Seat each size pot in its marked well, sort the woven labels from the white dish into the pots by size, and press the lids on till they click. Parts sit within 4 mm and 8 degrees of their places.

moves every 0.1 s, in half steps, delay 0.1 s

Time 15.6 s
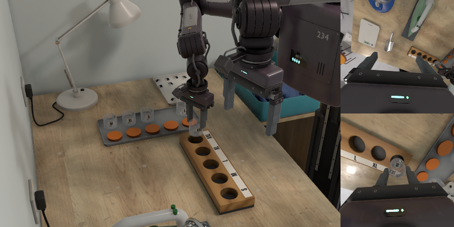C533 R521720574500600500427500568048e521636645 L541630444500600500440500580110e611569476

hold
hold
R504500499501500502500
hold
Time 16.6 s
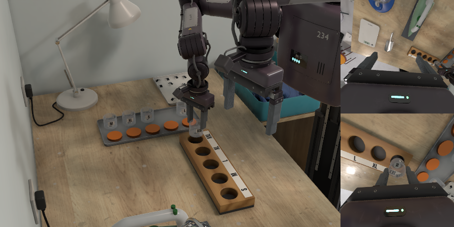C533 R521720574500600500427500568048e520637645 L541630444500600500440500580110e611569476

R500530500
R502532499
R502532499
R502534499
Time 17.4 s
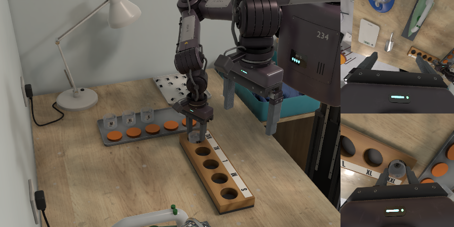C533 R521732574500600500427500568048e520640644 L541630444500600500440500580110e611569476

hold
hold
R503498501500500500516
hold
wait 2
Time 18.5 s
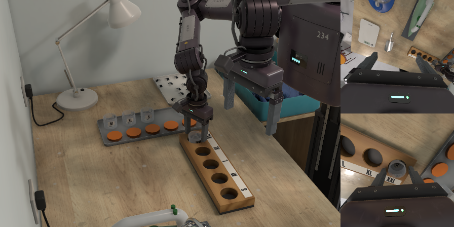C533 R521732574500600500427500568064e520640644 L541630444500600500440500580110e611569476

R488466514
R472476530
R450486554
R432494570
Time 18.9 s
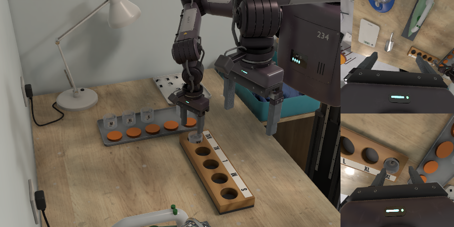C533 R516726579500600500427500568064e523636648 L541630444500600500440500580110e611569476

R426498578
R426500578
R425498576
R425498576
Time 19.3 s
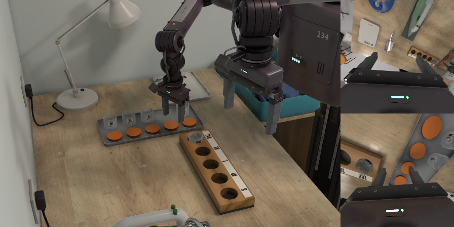C533 R499726596500600500427500568064e530629656 L541630444500600500440500580110e611569476

R424498579
R425500576
R437504566
R453508550
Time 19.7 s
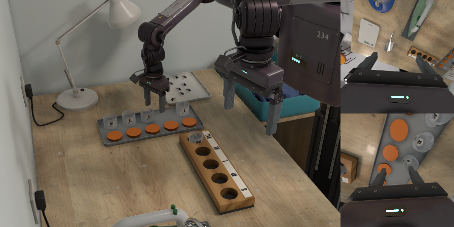C533 R482726613500600500427500568064e533626658 L541630444500600500440500580110e611569475

R472510530
R490510514
R499506504
hold
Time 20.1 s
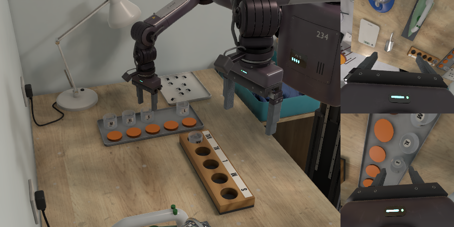C533 R477728619500600500427500568064e532627657 L541630444500600500440500580110e611569475

hold
R501514502
R497530503
R499528503
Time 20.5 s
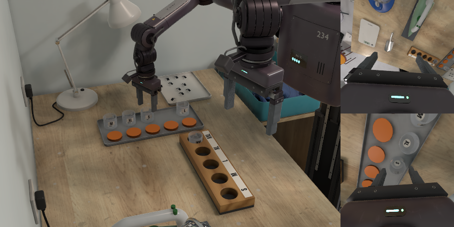C533 R476731619500600500427500568064e531628657 L541630444500600500440500580110e611569475

R502518499
R502508499
hold
hold
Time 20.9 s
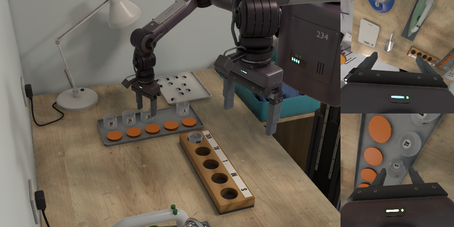C533 R476735619500600500427500568064e530629656 L541630444500600500440500580110e611569475

R504498501500500500482
hold
hold
hold
hold
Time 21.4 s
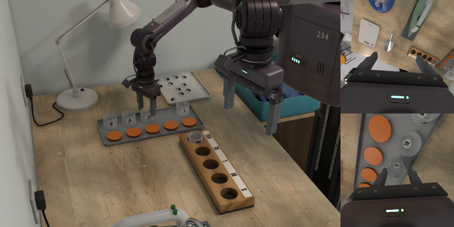C533 R476735619500600500427500568049e530629656 L541630444500600500440500580110e611569475

R502498499500500500495
hold
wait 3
R504476499
R504454499
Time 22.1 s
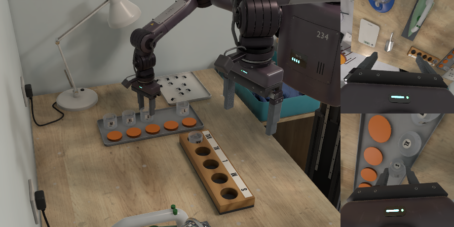C533 R476735619500600500427500568047e530630655 L541630444500600500440500580110e611569475

R502436499
R506430494
R517440476
R531462452
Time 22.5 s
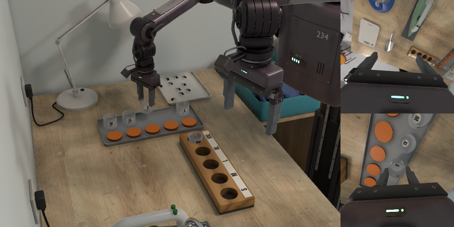C533 R476723619500600500427500568047e533626658 L541630444500600500440500580110e611569475

R543482430500496500500
R553492414500494500500
R557498409500490500500
R557498407500488500500
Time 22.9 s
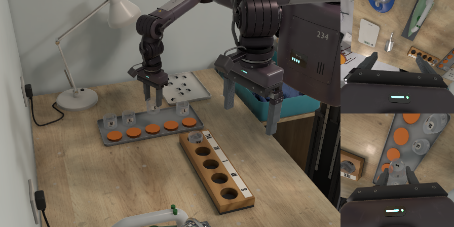C533 R484717605500600500426500567047e532627657 L541630444500600500440500580110e611569475

R557498407500486500500
R557498409500486500500e458530459
R557500409500486500500e455528449
R557498407500486500500e449518438
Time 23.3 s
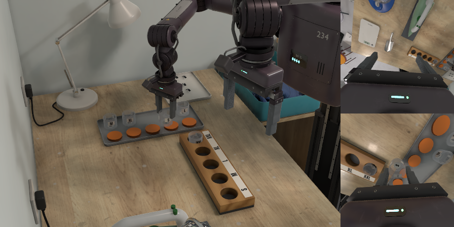C533 R496718584500600500419500559047e524633650 L541630444500600500440500580110e611569476

R559500408499486498500e447508426
R557498409500486500500e447498420
R557498409500488500500e451500411
R557498409498488501500e455490405
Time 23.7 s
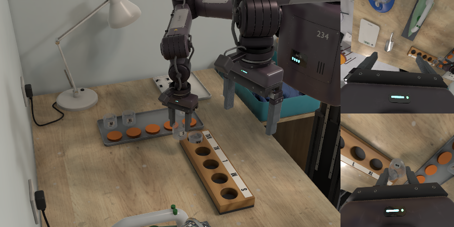C533 R508718564500600500413500550047e513635635 L541630444500600500440500580110e611569475

R557498409497486499500e461478397
R557496409500486500500e466468387
R559498408500486500500e475460376
R557498407500486500500e489452373
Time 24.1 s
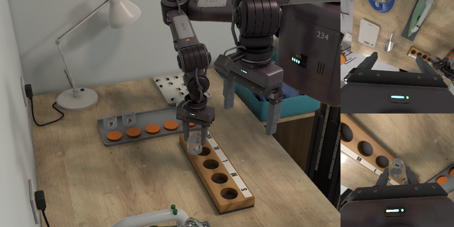C533 R520717544500600500409500541047e504631612 L541630444500600500440500580110e611569475

R557498407500486500500e502454374
R557498409500486500500e511474383
R558498410497486499500e519490395
R556498413497488499500e530482396
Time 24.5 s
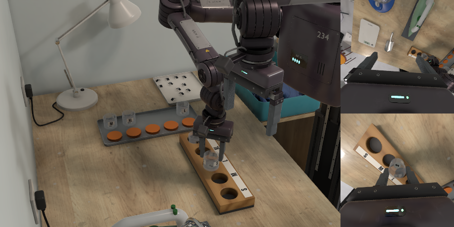C533 R532718523499600501405499531047e504622585 L541630444500600500440500580110e611569475

R546502427500490500500e534484408
R534508443500492500500
R523510466
R510510486498498501500
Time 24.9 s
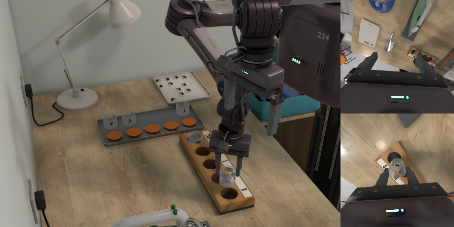C533 R542719507500600501403500524047e511620566 L541630443500600500440500580110e611569476

R504506499
R501502504
hold
hold
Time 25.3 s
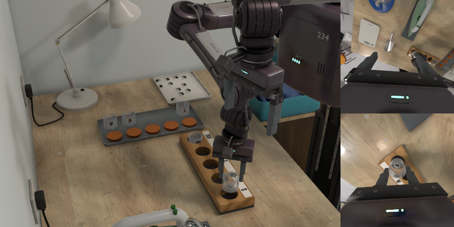C533 R543720505500600500403500523047e512621564 L541630444500600500440500580110e611569476

hold
hold
R499500503
R499500504
hold
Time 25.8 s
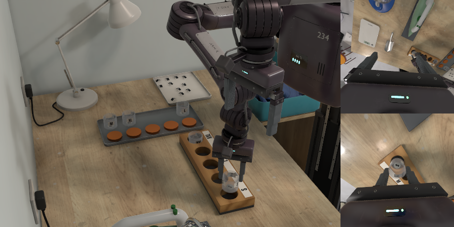C533 R543720505500600500403500523047e511621564 L541630444500600500440500580110e611569476

hold
R501498502
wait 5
R501512502
R501524502
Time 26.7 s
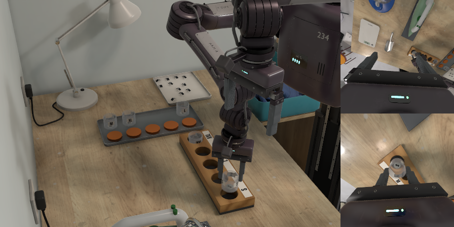C533 R543721505500600500403500523047e511621564 L541630444500600500440500580110e611569476

R501530502
R500532500
R500534500
R501534502
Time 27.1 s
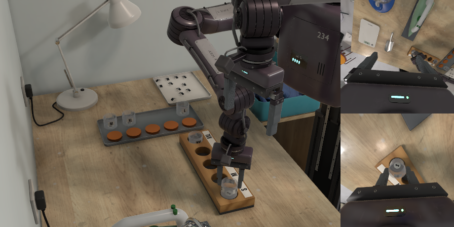C533 R543728505500600500403500523047e512625563 L541630444500600500440500580110e611569476

R503526501
R503516503
R501506502
hold
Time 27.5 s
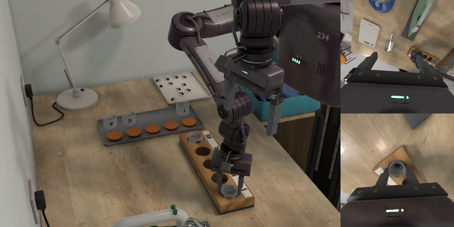C533 R543733505500600500403500523047e512629562 L541630444500600500440500580110e611569476

hold
hold
R501500502500500500516
hold
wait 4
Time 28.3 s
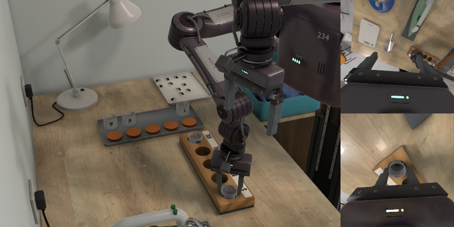C533 R543733505500600500403500523056e512629562 L541630444500600500440500580110e611569476

hold
hold
R503488501e501488497
R503470501
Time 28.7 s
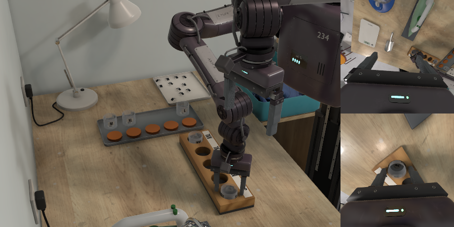C533 R543733505500600500403500523063e512629562 L541630444500600500440500580110e611569476

R499462511
R494468527
R487480550
R481492579
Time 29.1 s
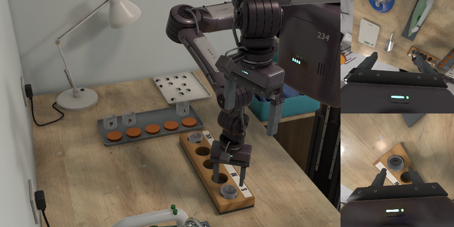C533 R542726508500600500403500523063e511624565 L541630443500600500440500580110e611569476

R476496598e472488584
R474498605e476488591
R474500605e481492600
R474500605e488494609
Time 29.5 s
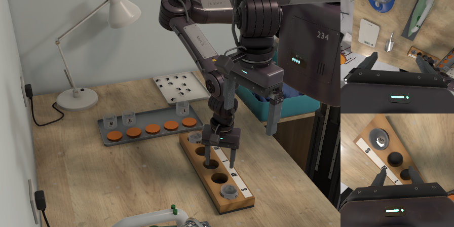C533 R536725529500600500403500523063e505622583 L541630444500600500440500580110e611569475

R474500605e498496612
R474498605e508498617
R476500604
R476498602e532522628
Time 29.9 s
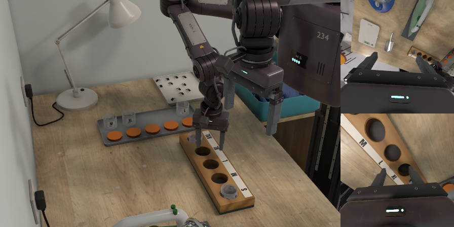C533 R530725552500600499403500523063e504621609 L541630444500600500440500580110e611569476

R476498602
R474500605
R474500603
R476500604
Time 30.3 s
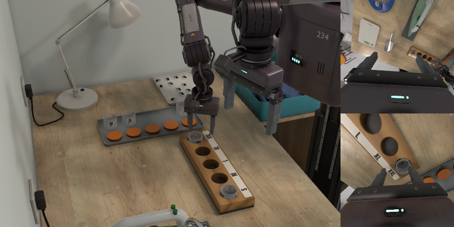C533 R524726575500600499403500523063e515626639 L541630444500600500440500580110e611569475

R476498604
R476498604e606520582
R476500604e597500562
R476500604e588490546
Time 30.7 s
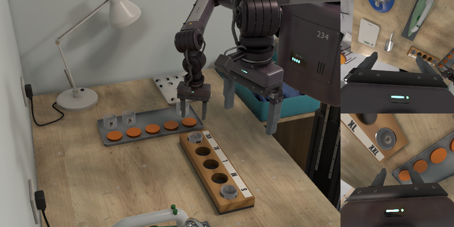C533 R519726598500600499403500523063e539632662 L541630444500600500440500580110e611569475

R474498603
R473498601e567484525
R476502591e546478513
R482506577e532486509
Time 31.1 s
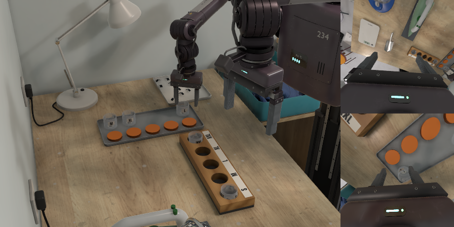C533 R513726620500600499403500523063e558629670 L541630444500600500440500580110e611569475

R489510552
R496512526
R499510511
hold
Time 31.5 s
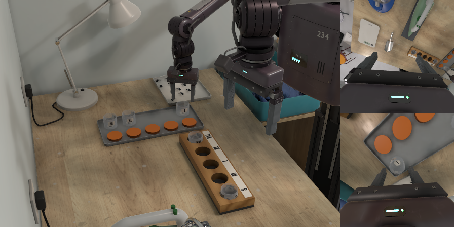C533 R510728630500600500403500523063e563627671 L541630444500600500440500580110e611569475

hold
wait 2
R504498499
R505498496
hold
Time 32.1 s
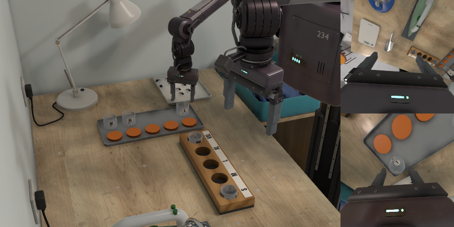C533 R510729630500600500403500523063e563627671 L541630444500600500440500580110e611569475

hold
R502498499
hold
R502500499
R502514499
R502528499
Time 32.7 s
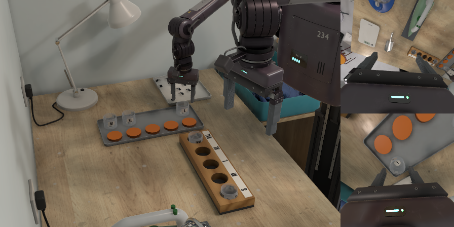C533 R510729630500600500403500523063e562627671 L541630444500600500440500580110e611569475

R503528501
R502518499
R502508499
hold
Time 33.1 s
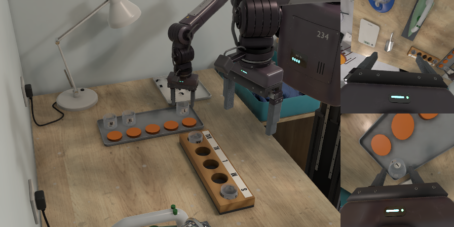C533 R510734630500600500403500523063e559627671 L541630444500600500440500580110e611569475

hold
R502498499500500500482
R502498499
hold
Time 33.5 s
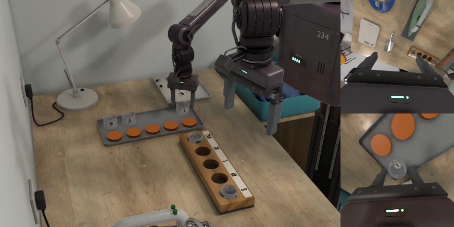C533 R510735630500600500403500523063e559627670 L541630444500600500440500580110e611569475

hold
hold
hold
R502474499500500500496
R502450499
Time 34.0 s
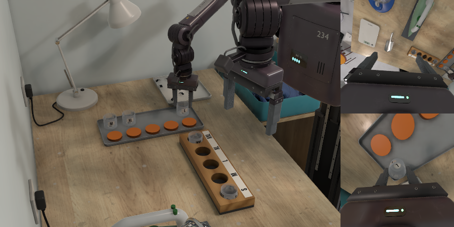C533 R510735630500600500403500523048e559627671 L541630444500600500440500580110e611569475

R506436498e525502505
R506430492e518496503
R510444465e491480499
R517464434e457472489
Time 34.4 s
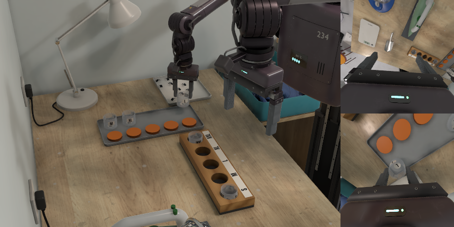C533 R510722629500600500403500523047e565626672 L541630444500600500440500580110e611570475

R523484407e431478480
R527496393
R528500390
R529498392
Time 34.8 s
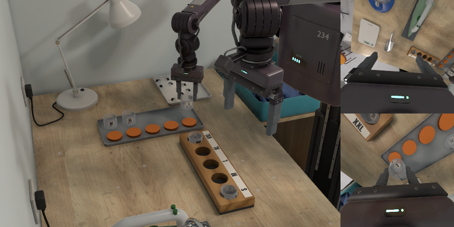C533 R515718611500600500403500523047e552622668 L541630444500600500440500580110e611570475

R530498390
R530498390
R528498390
R528500390e403530399
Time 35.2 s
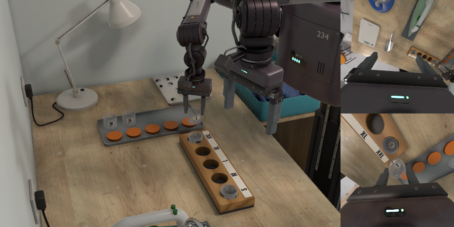C533 R520717587500600500403500523047e530629656 L541630444500600500440500580110e611569475

R528500390e411518385
R528498388e420498374
R530498390e434482364
R529498392e449468365
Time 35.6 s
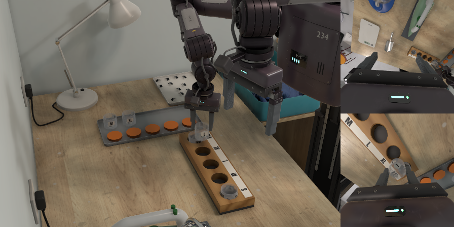C533 R526718562500600500403500523047e511633631 L541630444500600500440500580110e611569475

R527500407e470464379
R521506426e484470404
R513510454e493480439
R509512481e499490465
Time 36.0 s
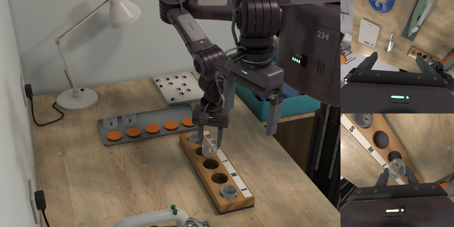C533 R531719542500600501403500523047e503626605 L541630444500600500440500580110e611569475

hold
hold
hold
R502500499
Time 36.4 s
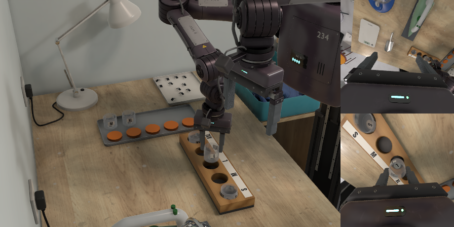C533 R532720539500600500403500523047e503624601 L541630444500600500440500580110e611569475

hold
hold
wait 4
R501498502
hold
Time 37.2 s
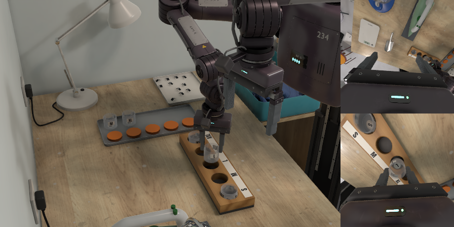C533 R532720539500600500403500523047e503624601 L541630444500600500440500580110e611569475

hold
hold
R503512501
R503524501
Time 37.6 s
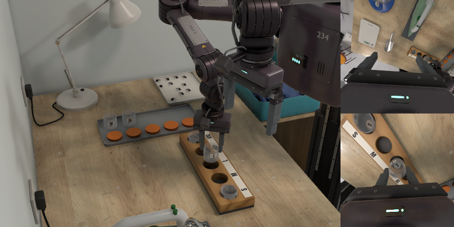C533 R531721539500600500403500523047e503624601 L541630444500600500440500580110e611569475

R502530499
R502532499
R503534501
R503534501
